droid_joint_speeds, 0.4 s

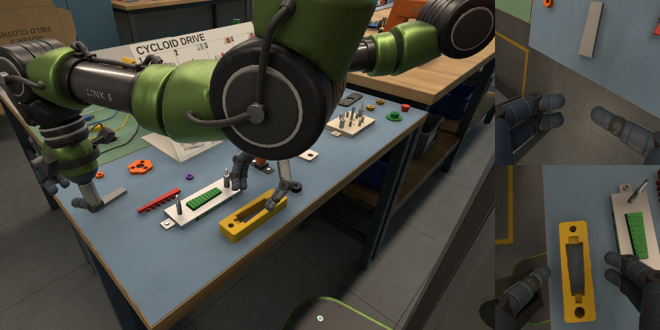R joints -38 -10 93 45 -95 39, 280 79 63, 10 43 -90, 98 -21 1, 65, tips 0 -42 145, 12 41 147, -12 41 146. L joints 9 6 86 -3 -104 -4, 534 301 87, 46 8 -88, -88 -7 -46, 27, tips 0 23 129, 12 -22 131, -12 -22 131. Torso joints 793. Base. Camera 27 474 449, 47 -68 -56, -83 -56 0

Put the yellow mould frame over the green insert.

[0.00, 0.00, 0.00, 0.00, 0.00, -0.01, 0.48, 0.000, 0.000, 0.000, 0.000, 0.000, 0.000, 0.000, 0.000, 0.000, 0.00, 0.00, 0.01, 0.00, 0.00, 0.00, 0.78, 0.000, 0.000, 0.000, 0.000, 0.000, 0.000, 0.000, 0.000, 0.000, 0.000, 0.000, 0.000, 0.000]
